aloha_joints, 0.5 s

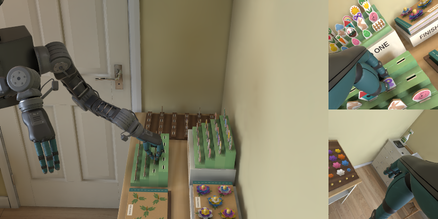R joints 99 6 -76 74 -120 91 -116, 611 69 463, 0 0 -100, 100 0 0, 96, tips 15 -12 123, 21 106 124, 4 106 125, -13 107 122. L joints -26 21 24 124 -6 -78 55, 353 538 98, 6 10 -99, -47 -88 -12, 0, tips 14 -39 124, 24 -53 126, 6 -54 125, -10 -43 56. Torso joints 507. Base. Camera 1518 -62 1151, -74 41 -53, 48 88 1
[-0.452, 0.370, 0.421, 2.157, -0.102, -1.354, 0.955, 0.00, 0.014, -0.039, 0.124, 0.024, -0.053, 0.126, 0.006, -0.054, 0.125, -0.010, -0.043, 0.056, 1.724, 0.101, -1.333, 1.286, -2.091, 1.594, -2.022, 1.00, 0.015, -0.012, 0.123, 0.021, 0.106, 0.124, 0.004, 0.106, 0.125, -0.013, 0.107, 0.122, 0.507, 0.000, 0.000, 0.000]

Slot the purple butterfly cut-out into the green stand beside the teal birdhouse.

[-0.452, 0.370, 0.421, 2.157, -0.102, -1.354, 0.955, 0.06, 0.014, -0.037, 0.124, 0.024, -0.057, 0.126, 0.006, -0.056, 0.125, -0.010, -0.042, 0.058, 1.724, 0.101, -1.333, 1.286, -2.091, 1.594, -2.022, 1.00, 0.015, -0.012, 0.123, 0.021, 0.106, 0.124, 0.004, 0.106, 0.125, -0.013, 0.107, 0.122, 0.507, 0.000, 0.000, 0.000]
